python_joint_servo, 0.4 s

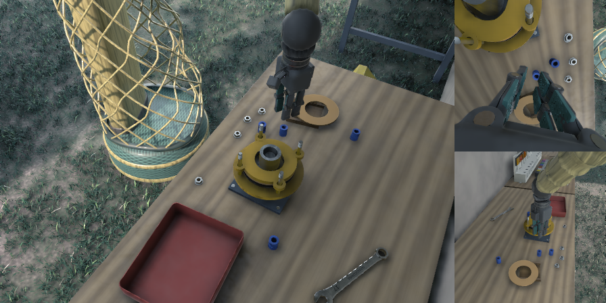R joints 106 -7 -51 101 -102 52 61, 653 -560 136, 0 0 -100, -58 81 0, 23. Torso joints 767. Camera 627 -1288 815, -12 63 -77, 98 18 0
arm.servo_j([1.854, -0.128, -0.891, 1.759, -1.786, 0.903, 1.062])
arm.gripper.move(0.023)
torso.move(0.767)

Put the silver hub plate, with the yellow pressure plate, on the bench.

arm.servo_j([1.894, -0.018, -0.952, 1.675, -1.895, 0.955, 0.746])
